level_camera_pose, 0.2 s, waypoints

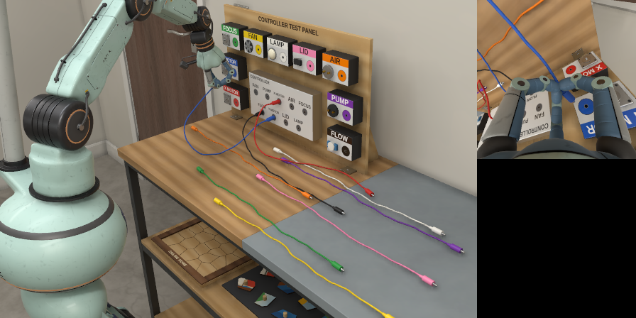R -104 665 1846, 23 96 17, 41 -26 87, 0, tips 0 -1 131, 9 8 131, -8 5 131. Base. Camera 828, -3 45 89, 100 7 0
R474666712523596517541474587000t500500500i500500500m500500500 B500500500

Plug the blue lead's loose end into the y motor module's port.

R474665713521596516543476587003t500513490i484488486m515491487
